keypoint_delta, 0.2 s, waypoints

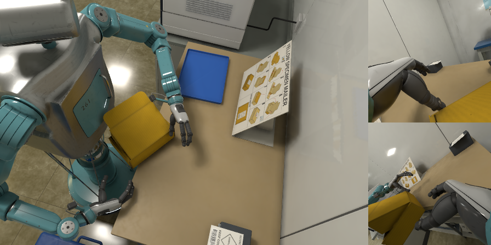R -185 944 327, 15 12 98, 98 14 -16, 80, tips 15 1 125, 21 93 126, 4 98 126. L 39 891 495, -3 78 -62, -53 51 68, 91, tips 15 6 124, 21 -100 126, 4 -101 125. Base. Camera 1843, 6 84 54, 100 -7 0

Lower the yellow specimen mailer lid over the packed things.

R479515507518474499483494505t500510500i500491500m500489500 L500499499497504505502500498t500501500i500500500m500500500 B500500500
